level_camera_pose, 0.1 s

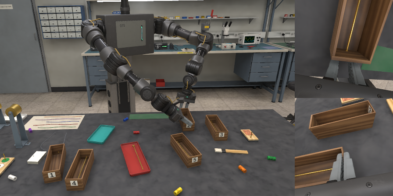R 221 585 1075, 78 62 2, 2 0 -100, 3. L 213 614 1279, -20 97 -14, -98 -21 -3, 21. Base. Camera 635, -1 37 93, 100 2 0
R555646519578562502502500400003 L553654570480597486402479497021 B500500500

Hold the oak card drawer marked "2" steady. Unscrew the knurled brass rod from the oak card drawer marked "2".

R555647519578563502502499400000 L552654570528595488404528497021
